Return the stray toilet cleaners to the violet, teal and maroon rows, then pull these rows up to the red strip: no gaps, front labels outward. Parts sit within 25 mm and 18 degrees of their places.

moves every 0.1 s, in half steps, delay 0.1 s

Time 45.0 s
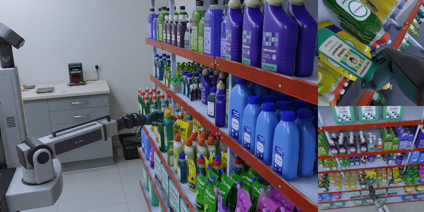C515 R513651699595507470530502595062t516508623i522586623m504583623r488582620l472580607e439646671

R496544500
R496530500
R496516498
R501504497501500502500t497523496i498487500m501492499r501497500
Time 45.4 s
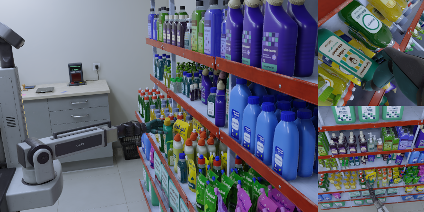C515 R512661699595507470530503595062t516508623i522586623m504583623r488582620l472580607e438652671

Rt499508499i499496500m500497499r500499500
Rt500499500i501500500m500501500r500501500
Ri501501500l500501500
Rt500499500i500501500m500501500r500501500l500502500
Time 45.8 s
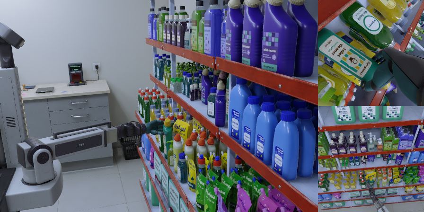C515 R512661699595508470530502595066t516505623i522588623m504585623r488584620l472581607e438652671

Ri500501500m500501500r500501500
Rt500498500i500502500m500503500r500503500l500503499
Rt499494499i500507499m500507500r500508500l500508498
Rt499493499i499511497m500509500r500511500l501508497
Rt499496499i499509498l500511496
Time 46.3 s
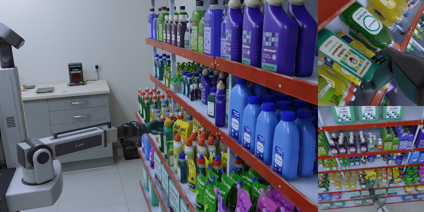C515 R512661699595508470530502595078t515500623i522595622m504591623r488591620l472588605e438652671

Ri499503499m500504500l500507497
Rt500501500
Ri500497501
Ri500497501
